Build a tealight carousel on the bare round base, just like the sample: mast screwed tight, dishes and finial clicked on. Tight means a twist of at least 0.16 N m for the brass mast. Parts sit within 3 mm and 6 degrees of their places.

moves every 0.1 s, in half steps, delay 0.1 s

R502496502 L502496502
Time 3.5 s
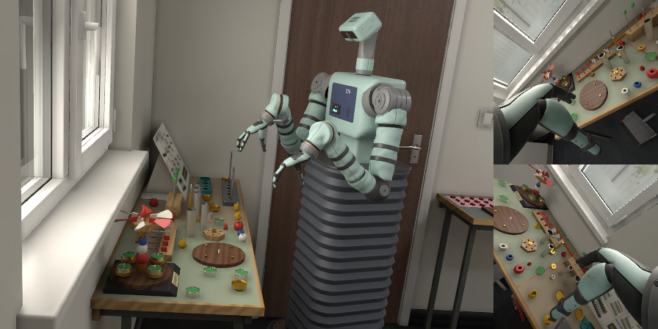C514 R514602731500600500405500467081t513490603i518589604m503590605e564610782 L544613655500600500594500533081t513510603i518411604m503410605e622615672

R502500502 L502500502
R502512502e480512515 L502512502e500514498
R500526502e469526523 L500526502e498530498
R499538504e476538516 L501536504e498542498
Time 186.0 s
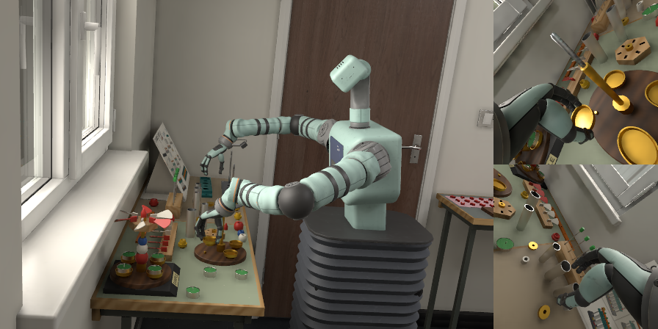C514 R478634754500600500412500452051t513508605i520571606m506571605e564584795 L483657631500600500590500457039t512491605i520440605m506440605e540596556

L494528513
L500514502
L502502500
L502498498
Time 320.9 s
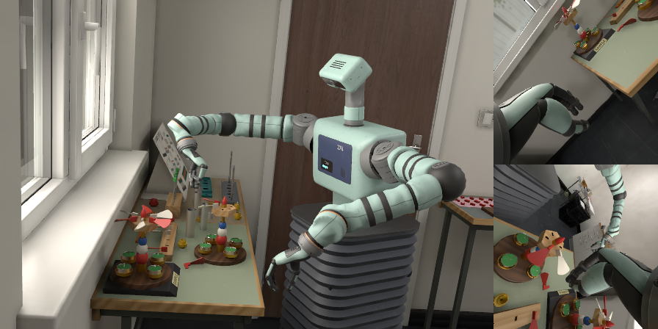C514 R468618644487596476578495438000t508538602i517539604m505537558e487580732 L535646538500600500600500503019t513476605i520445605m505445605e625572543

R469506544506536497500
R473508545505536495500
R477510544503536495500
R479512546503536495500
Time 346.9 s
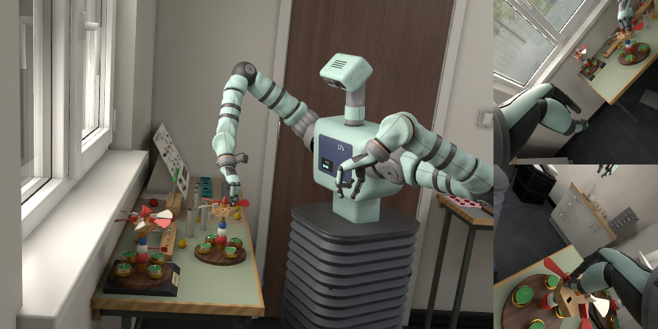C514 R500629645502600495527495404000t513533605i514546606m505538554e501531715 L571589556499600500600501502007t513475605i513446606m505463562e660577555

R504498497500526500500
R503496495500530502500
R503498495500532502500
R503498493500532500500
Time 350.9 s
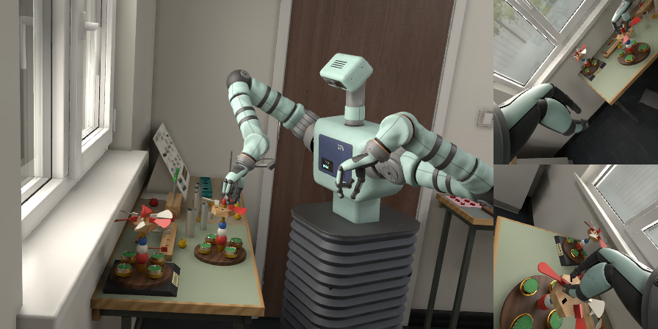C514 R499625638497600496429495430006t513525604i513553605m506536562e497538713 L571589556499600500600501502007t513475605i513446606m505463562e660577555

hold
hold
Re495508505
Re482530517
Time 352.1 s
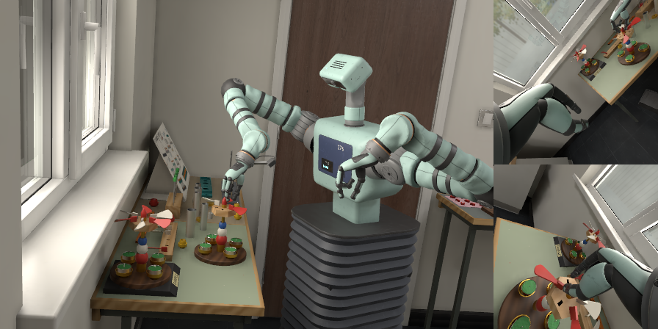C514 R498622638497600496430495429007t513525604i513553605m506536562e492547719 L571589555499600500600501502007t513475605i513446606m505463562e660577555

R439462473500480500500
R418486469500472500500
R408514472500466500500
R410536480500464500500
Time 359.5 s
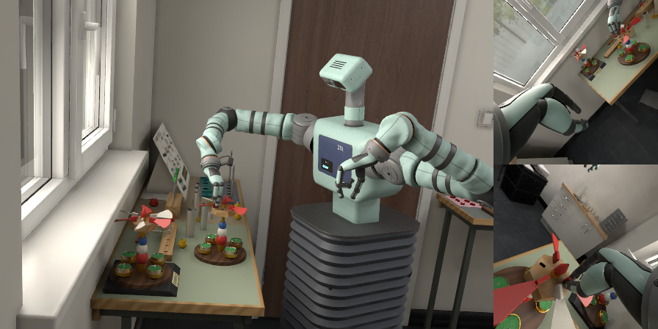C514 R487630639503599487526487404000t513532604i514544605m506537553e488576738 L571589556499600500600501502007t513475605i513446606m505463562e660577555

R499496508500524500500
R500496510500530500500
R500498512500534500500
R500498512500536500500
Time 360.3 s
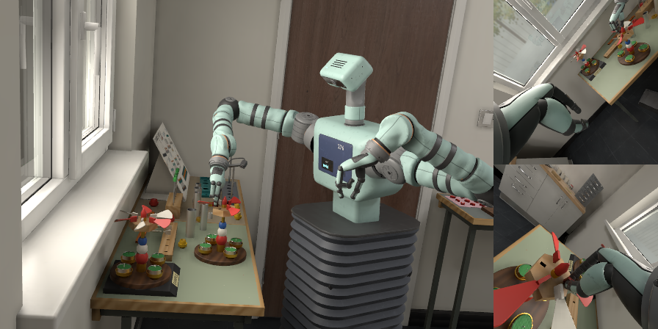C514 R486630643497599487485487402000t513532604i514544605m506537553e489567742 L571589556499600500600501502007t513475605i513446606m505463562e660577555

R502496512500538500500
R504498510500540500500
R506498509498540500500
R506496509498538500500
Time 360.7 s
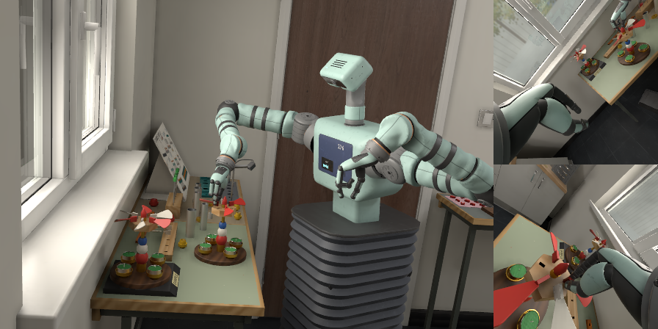C514 R487630645493599489453487412000t513532604i514544605m506537553e489570742 L571589556499600500600501502007t513475605i513446606m505463562e660577555

R506496509500534500500
R506498509500528500500
R505498505500522500500
R503498506500516500500
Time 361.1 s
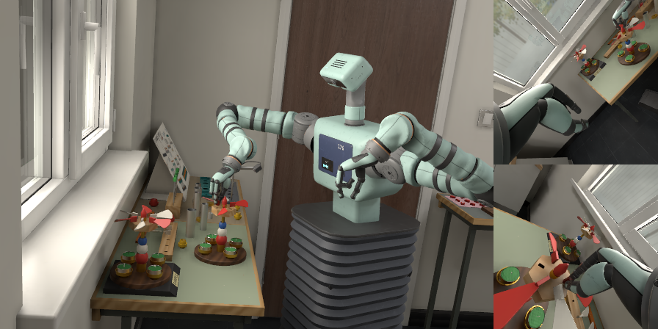C514 R488630646491599490433486427000t513532604i514544605m506537553e488572739 L571589556499600500600501502007t513475605i513446606m505463562e660577555

R503498504500508500500
hold
hold
hold
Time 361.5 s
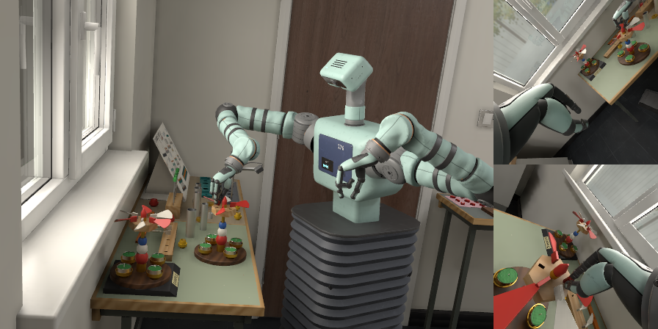C514 R488630647490599491427486433000t513532604i514544605m506537553e488572737 L571589556499600500600501502007t513475605i513446606m505463562e660577555

hold
hold
R501498504
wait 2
Rt502508497i502491497
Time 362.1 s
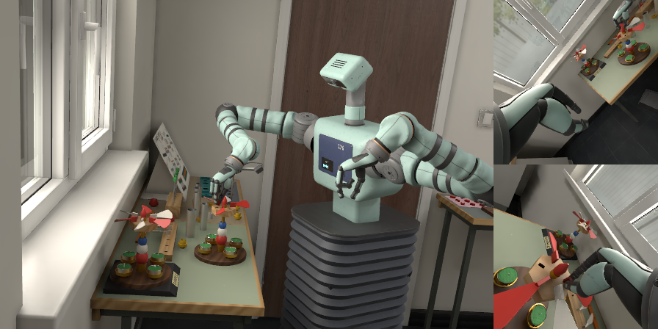C514 R488630647490599491427486433000t513532604i514544605m506537553e488572737 L571589556499600500600501502007t513475605i513446606m505463562e660577555

Rt500503499i500497499
Rt500499500i500501500
Rt500499500
Rt500498500i500502500
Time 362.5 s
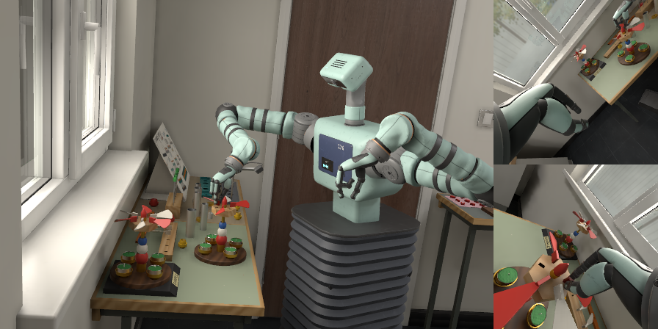C514 R488630647490599491427486433000t513530604i514545606m506537553e488572737 L571589556499600500600501502007t513475605i513446606m505463562e660577555

Rt500498500i499502500
Rt500495500i499506499m500500501
Rm500499504
R502498502t500498500i499505500m500499503
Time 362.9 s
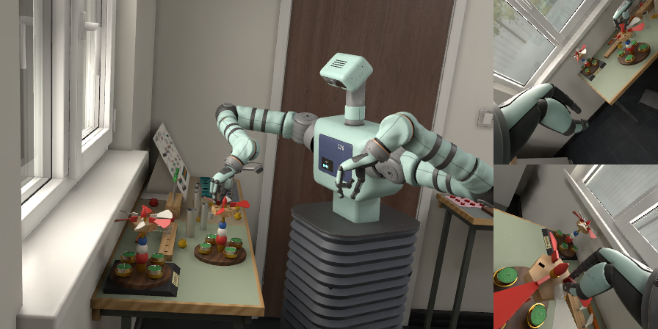C514 R488630647490599491427486433002t513528604i513548605m506537553e488572737 L571589556499600500600501502007t513475605i513446606m505463562e660577555

Rm500499506
R500496502
R500482502m500500504
R499468504t500498500i500503500
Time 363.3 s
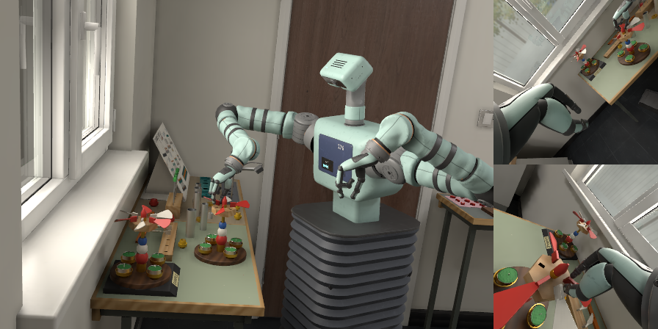C514 R488629647490599491427487433006t513526604i513553605m506536560e488572737 L571589556499600500600501502007t513475605i513446606m505463562e660577555

R483464505500494500500m500500502
R461466506502488498500i500502500
R437470510504480497500
R419478513502472498500
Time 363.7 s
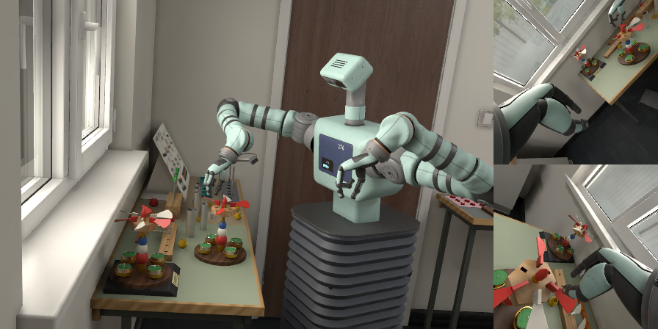C514 R483623647491599491430488429009t513524604i513555605m506536562e489568740 L571589556499600500600501502007t513475605i513446606m505463562e660577555

R420500519502466498500
R429522524502466498500
R442538528502466498500
R450550530504464499500
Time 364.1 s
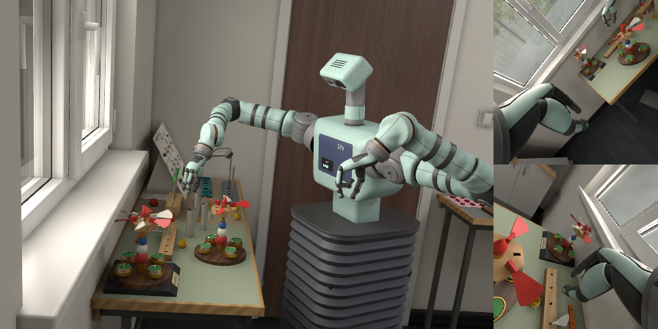C514 R465625651497600492451491413009t513524604i513555605m506536562e491568746 L570589556499600500600501502007t513475605i513446606m505463562e660577555

R454554532504464501500
R458558531504466501500
R461564533504466499500
R461570533502466500500
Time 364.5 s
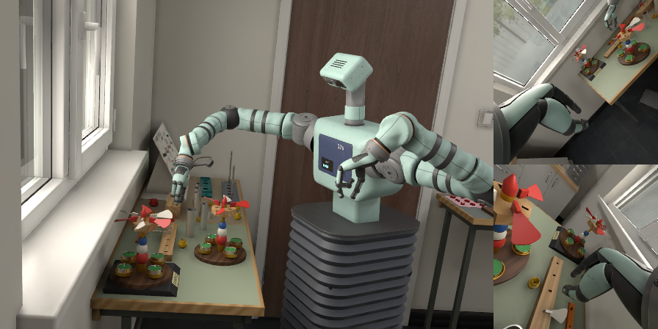C514 R454638658499600494476494403009t513524604i513555605m506536562e490576747 L571589556499600500600501502007t513475605i513446606m505463562e660577555

R468570525502470502500
R477564520502476502500
R488548512502484502500
R497532505502492502500
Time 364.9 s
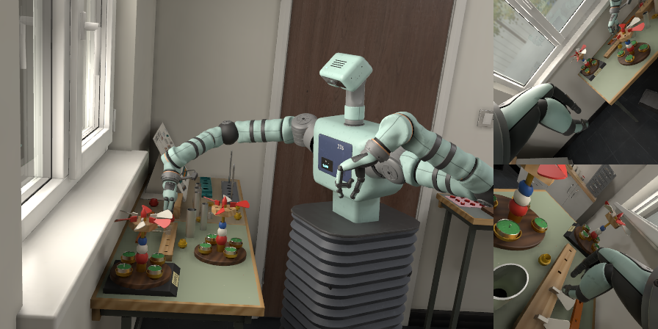C514 R447653663501600496496496400009t513524604i513555605m506536562e490590743 L570589556499600500600501502007t513475605i513446606m505463562e660577555

R500514502
hold
hold
hold
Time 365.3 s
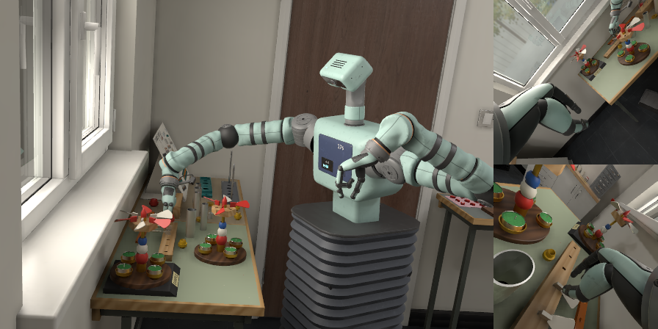C514 R447656663500600497499497400009t513524604i513555605m506536562e491593741 L571589556499600500600501502007t513475605i513446606m505463562e660577555

hold
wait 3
R502508500498498500500
R502518500t500502500i500497500
R502526502t500504500i500495500e498514490
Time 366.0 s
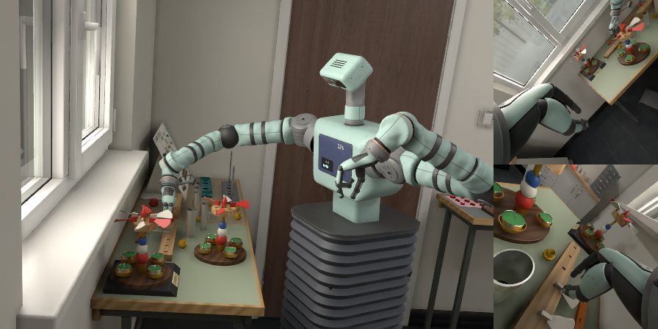C514 R447657663500600496499496400009t513524604i513555605m506536562e491594741 L571589556499600500600501502007t513475605i513446606m505463562e660577555

R502528502i500495500
R502524500t500504500i501494500
R502516500t500503500i501494500
R500508502t500503500i501494500
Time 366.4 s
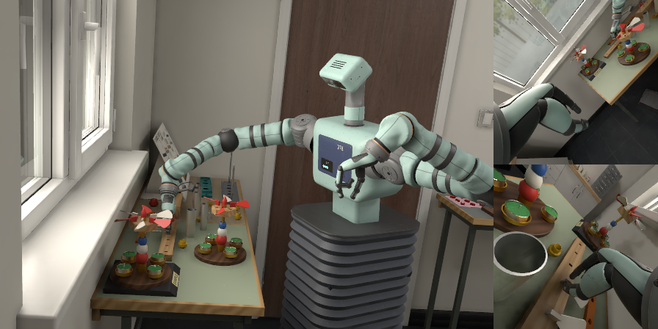C514 R447664663500600496499496400003t513528604i513550606m506536562e491597739 L570589556499600500600501502007t513475605i513446606m505463562e660577555

Rt500503500i501494499
Rt500503500
Rt500502500
Rt501507498i501493498m500501499
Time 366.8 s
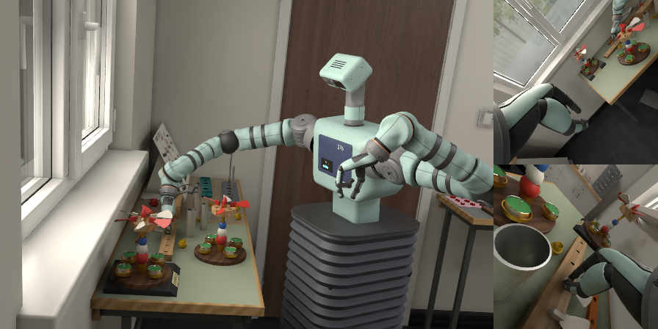C514 R447665663500600496499496400000t513530604i514545606m506536562e491598739 L571589556499600500600501502007t513475605i513446606m505463562e660577555

Rt501511496i502488496m500500497
Rt501512496i502487495
R502496502t501513495i502486494m500500497
R502484502t501513496m500500497
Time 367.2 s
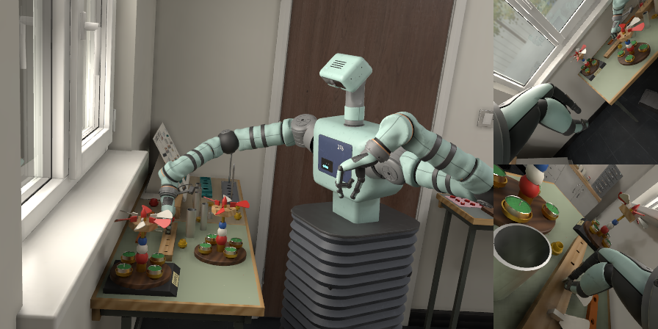C514 R447665663500600496499496400000t513531604i515543606m506536560e491598738 L571589556499600500600501502007t513475605i513446606m505463562e660577555

R502470502i502487495
R502464502t502512496m500500497
R504460499500498500500
R513448492500496500500
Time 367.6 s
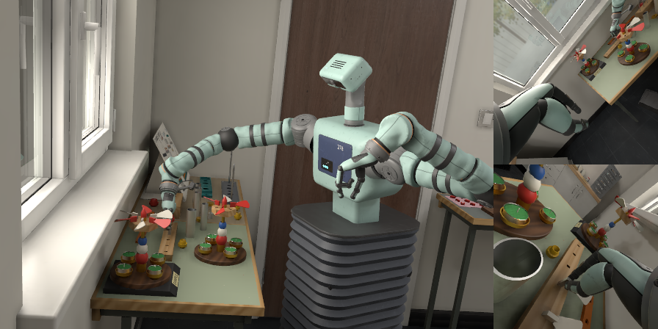C514 R447660662500600496499496400000t512531604i515543606m506536557e491595740 L571589556499600500600501502007t513475605i513446606m505463562e660577555

R524434484500494500500m500500498
R533422476500490500500e495454505
R542416471500486500500e494452499
R549414468500484498500t503513495m500501499e495456495
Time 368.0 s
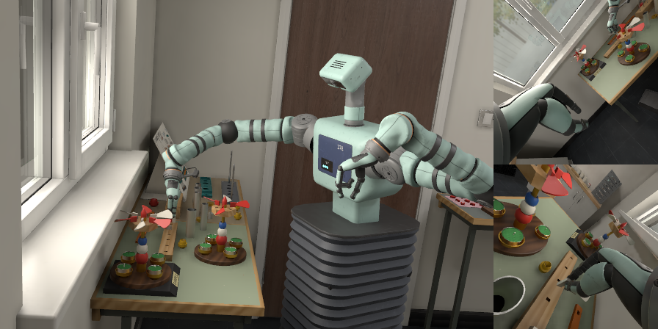C514 R452647659500600496504496400000t512530604i516542605m506536554e489587742 L570589556499600500600501502007t513475605i513446606m505463562e660577555

R553416467500482498500e497460492
R558422468500482498500e496462490
R564428467500484500500
R573440464498486500500
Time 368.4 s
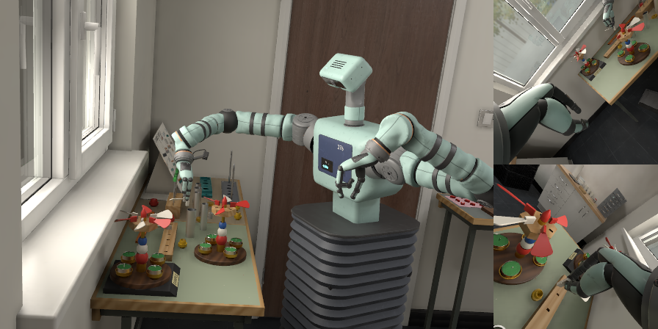C514 R462631652500600496516496401000t512530604i516542605m506537553e489577741 L571589556499600500600501502007t513475605i513446606m505463562e660577555

R579456465498486498500
R576482467
R568506471500496498500t504513495i500489495
R547518480
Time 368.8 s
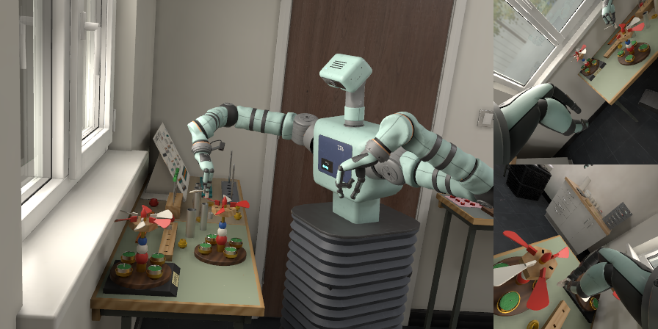C514 R478620644501600496526496403000t512530604i516542605m506537553e488572738 L571589556499600500600501502007t513475605i513446606m505463562e660577555

R525520490
R510512496
hold
hold
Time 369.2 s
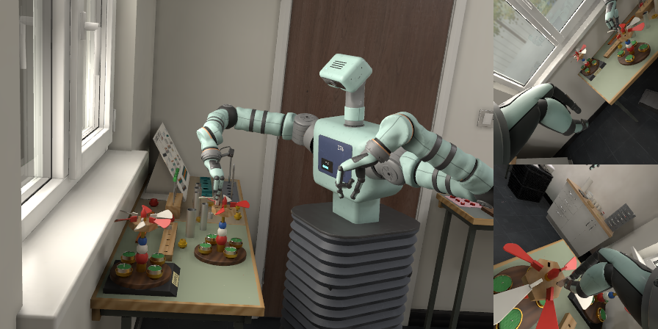C514 R487624640502600496527496404000t514531604i514544605m506537553e488574736 L571589556499600500600501502007t513475605i513446606m505463562e660577555

hold
R500496502498496500500
R500498502492490499500
R500500502489484498500
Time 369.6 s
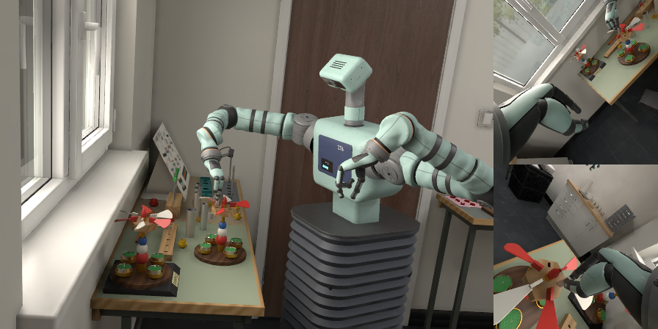C514 R487624640502600495528495404000t514531604i514544605m506537553e488574736 L571589556499600500600501502007t513475605i513446606m505463562e660577555

R498500502489482496500
R500502502491486497500
R500506502
R502508502
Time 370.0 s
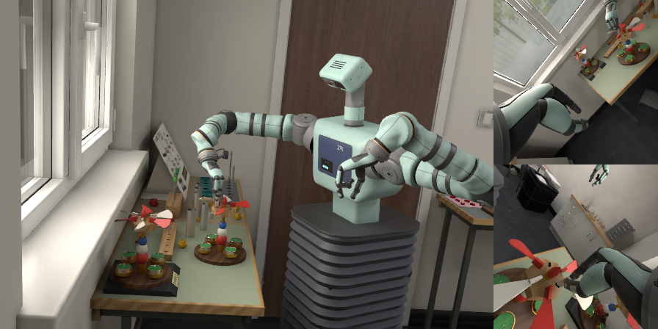C514 R487624640505599488538488408000t514531604i514544606m506537553e488579736 L571589556499600500600501502007t513475605i513446606m505463562e660577555

R502508502
R501508504
R501508504
R500508502t501512496i502487495
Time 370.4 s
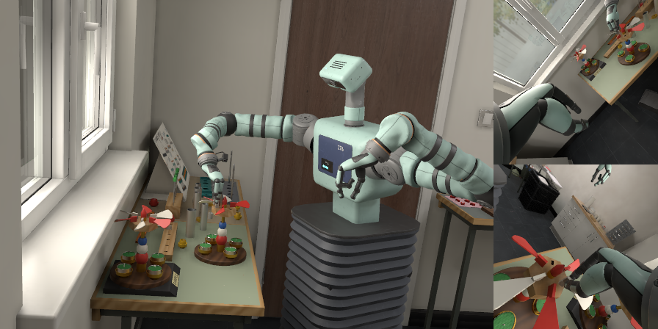C514 R487627639505599488539487409000t514531604i514544606m506537553e488581736 L571589556499600500600501502007t513475605i513446606m505463562e660577555

R500508502
R502506502e500500498
Re500496498
hold
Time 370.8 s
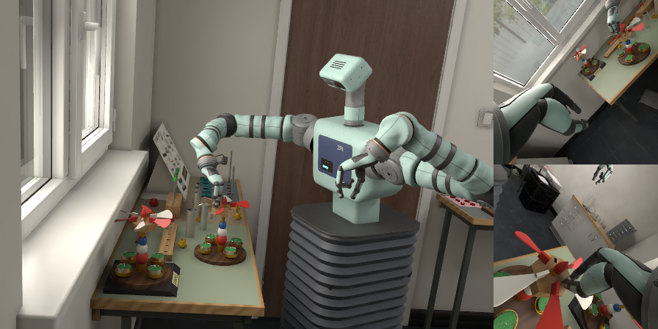C514 R487629639505599488539487409000t513531604i514544606m506537553e488582736 L571589556499600500600501502007t513475605i513446606m505463562e660577555

hold
R501498504500506500500
R499498506500512500500
R499496508498520500500
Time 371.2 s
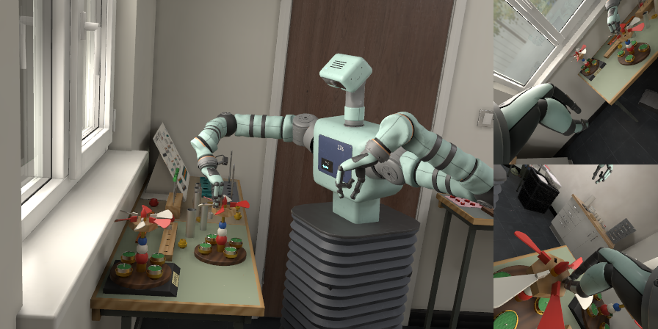C514 R487629640504599488537487408000t513531604i514544606m506537553e488581736 L571589556499600500600501502007t513475605i513446606m505463562e660577555

R500496510498526500500
R500498510500530500500
R500498510502532500500
R500496510500534500500
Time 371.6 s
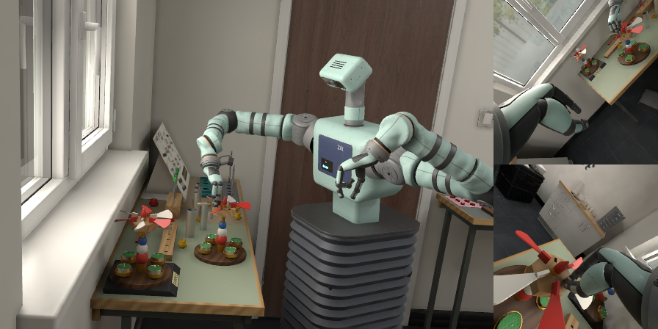C514 R486629641502599487519487403000t513531604i514544606m506537553e488577740 L571589556499600500600501502007t513475605i513446606m505463562e660577555

R502496510500534500500
R502498512500534500500
R502498512500534500500
R504498512500534500500
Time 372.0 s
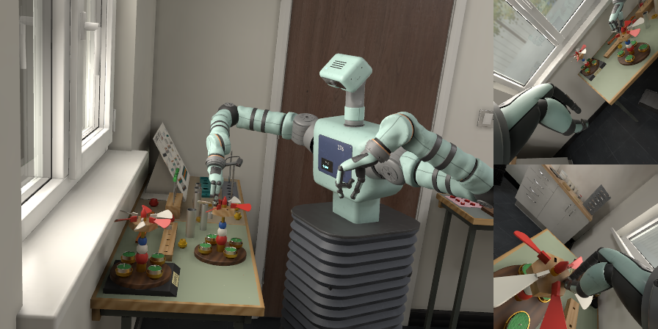C514 R486629643499599487497487401000t513531604i514544606m506537553e489573743 L571589556499600500600501502007t513475605i513446606m505463562e660577555

R504496510500534500500
R504496510500534500500
R504498510500534500500
R506498509500534500500
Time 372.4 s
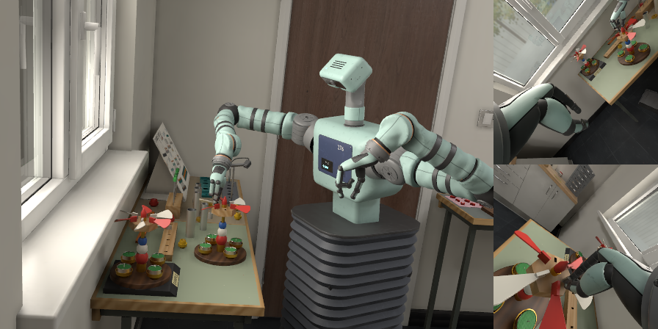C514 R486629645496599488468487406000t513531604i514544606m506537553e490573745 L571589556499600500600501502007t513475605i513446606m505463562e660577555

R506498509500534500500e496502490
R506496509498530500500
R505496507498524500500
R503498506500518500500
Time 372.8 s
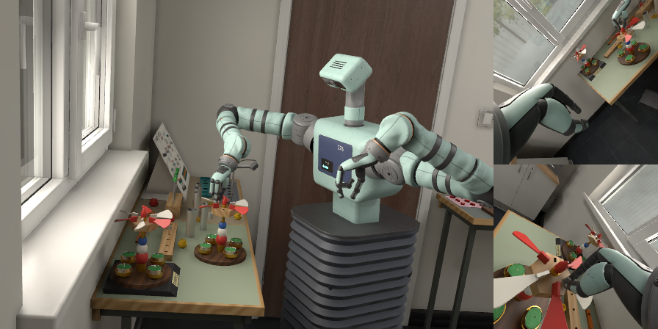C514 R487629647493599489446487417000t513531604i514544606m506537553e489574743 L571589556499600500600501502007t513475605i513446606m505463562e660577555

R503498506500514500500
R503496504500508500500
hold
hold
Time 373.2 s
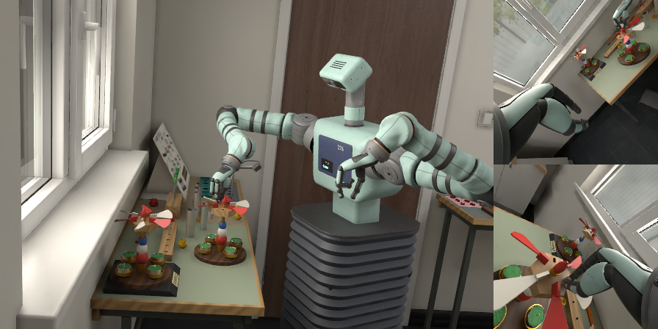C514 R488629647492599490437487423000t513531604i514544606m506537553e489575742 L571589556499600500600501502007t513475605i513446606m505463562e660577555

hold
hold
R503498504
R503500504
hold
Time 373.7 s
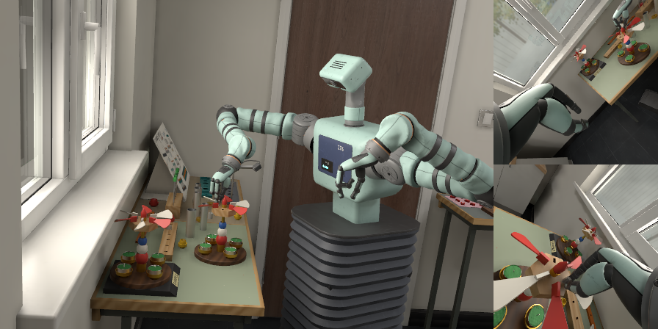C514 R488629647492599490437487423000t513531604i514544606m506537553e489575741 L571589556499600500600501502007t513475605i513446606m505463562e660577555

hold
hold
Rt500506498i501493498
Rt500499500i500499500
Ri500501500
